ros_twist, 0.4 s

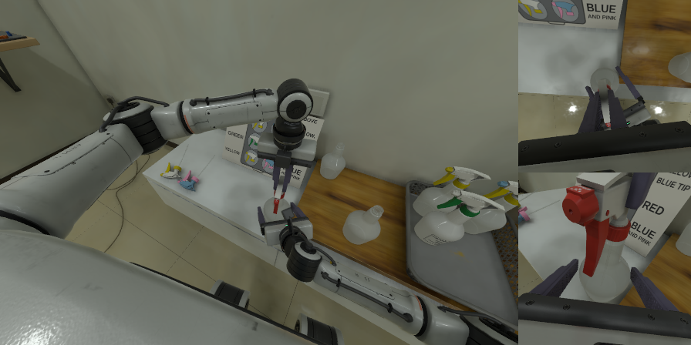R 466 69 445, 73 39 -56, 47 -88 0, 110. L 461 66 587, 0 0 -100, 5 -100 0, 15. Base. Camera 144 25 995, 63 21 -74, 32 -95 0

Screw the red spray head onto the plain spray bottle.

right_twist: {linear: {x: 0.000, y: 0.000, z: 0.000}, angular: {x: 0.00, y: 0.00, z: 0.00}}
right_gripper: {position: 0.110}
left_twist: {linear: {x: 0.001, y: 0.000, z: 0.001}, angular: {x: -0.02, y: -0.01, z: 2.01}}
left_gripper: {position: 0.000}
cmd_vel: {linear: {x: 0.000, y: 0.000}, angular: {z: 0.000}}
